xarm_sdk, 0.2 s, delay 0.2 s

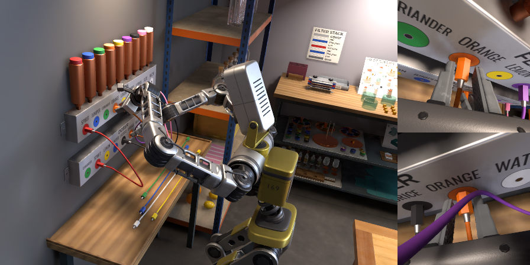R 614 -68 194, 75 14 -64, 7 -99 -14, 24. L 603 78 383, 77 -24 -59, 5 -90 43, 24. Base. Camera -162 1294 1038, 29 -84 -46, -92 -37 10
right.set_servo_cartesian([613.6, -68.2, 194.2, -168.1, -48.8, -4.9])
right.set_gripper_position(188)
left.set_servo_cartesian([602.8, 77.9, 383.0, 143.9, -42.7, 29.4])
left.set_gripper_position(186)
base.move(0.0, 0.0, 0.0)

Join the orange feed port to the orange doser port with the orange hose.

right.set_servo_cartesian([595.5, -68.7, 218.1, -169.5, -49.2, -4.4])
left.set_servo_cartesian([571.3, 83.8, 399.8, 144.3, -42.4, 30.4])
base.move(0.1, 0.0, 0.0)
